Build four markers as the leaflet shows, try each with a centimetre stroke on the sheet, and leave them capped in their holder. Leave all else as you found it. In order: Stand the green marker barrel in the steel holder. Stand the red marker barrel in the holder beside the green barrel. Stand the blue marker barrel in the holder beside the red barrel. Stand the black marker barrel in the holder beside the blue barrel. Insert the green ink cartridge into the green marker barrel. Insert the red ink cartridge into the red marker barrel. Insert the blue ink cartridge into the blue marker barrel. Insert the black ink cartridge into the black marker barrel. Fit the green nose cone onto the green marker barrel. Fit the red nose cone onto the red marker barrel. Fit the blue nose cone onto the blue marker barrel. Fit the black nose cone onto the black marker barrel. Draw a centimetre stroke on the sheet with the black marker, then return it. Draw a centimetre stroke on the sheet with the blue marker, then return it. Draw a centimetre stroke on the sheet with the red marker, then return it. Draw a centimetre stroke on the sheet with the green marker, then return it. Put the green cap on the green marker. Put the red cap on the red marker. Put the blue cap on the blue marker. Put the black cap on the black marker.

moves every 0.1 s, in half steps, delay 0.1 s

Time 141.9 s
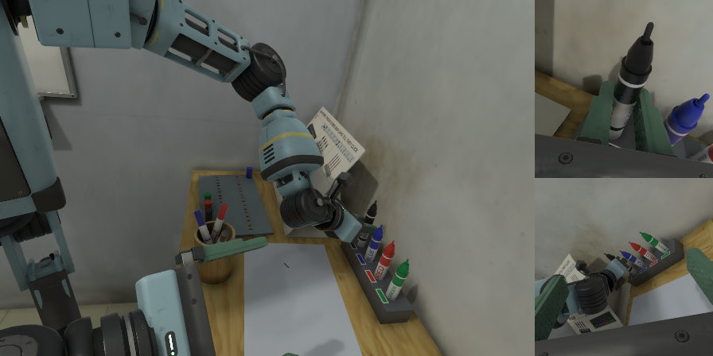C530 R510564299586510551533565432110e387550261 L574603381585541534536501407019e500526411

L500530500
L500530500
L498524499
L498512499
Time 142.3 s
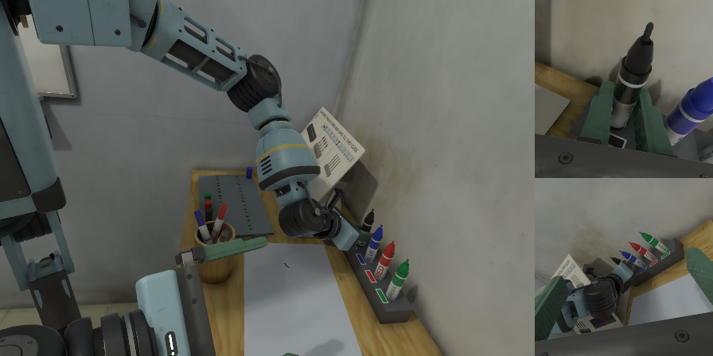C530 R510564299586510551533565432110e387550261 L574609381585541533536501407019e498533409

L500504500
hold
hold
L500502500500500500515
hold
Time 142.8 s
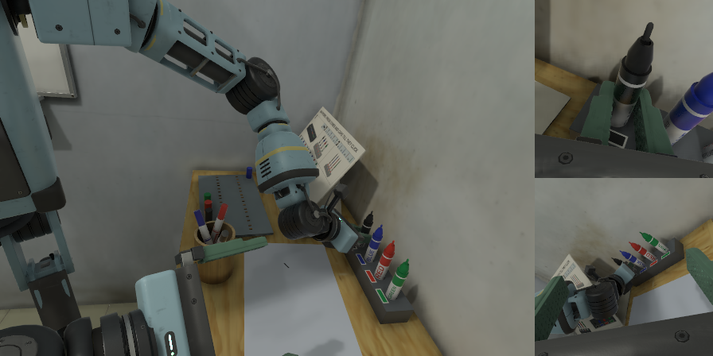C530 R510564299586510551533565432110e387550261 L574610380585541533536501407019e498534409

hold
hold
L491494496
L472486490
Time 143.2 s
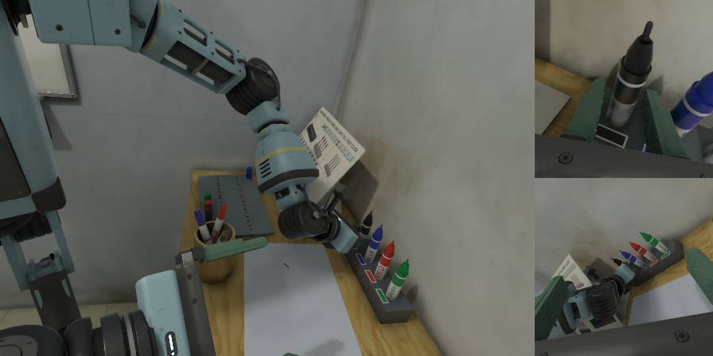C530 R510564299586510551533565432110e387550261 L573609380585541533536501407034e498533409

L462480481501508498500
L466482472501520498500
L477488468499536497500
L492496464500550496500
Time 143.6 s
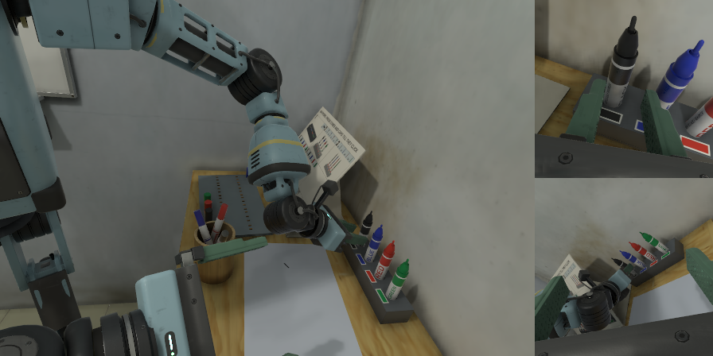C530 R510564299586510551533565432110e387550261 L567606376588540525527500404034e498529411

L500500465500554496500
L501502472502546496500
L500502480501532498500
hold
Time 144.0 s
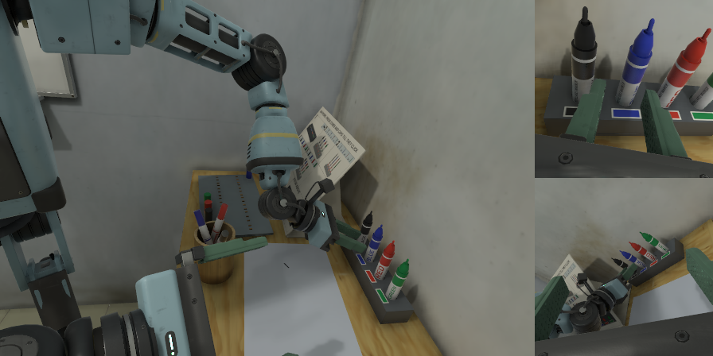C530 R510564299586510551533565432110e387550261 L566606369592537490490500401034e500521414

hold
hold
L516504498501500498500
L530510496
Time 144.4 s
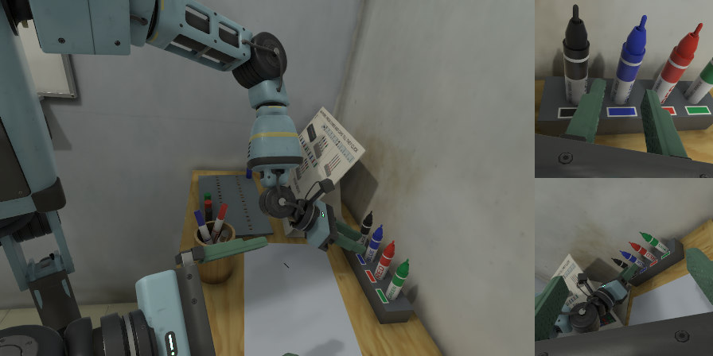C530 R510564299586510551533565432110e387550261 L566606369592537489488500401034e500521414

L535512495
L529512497
L523508497
L516506498
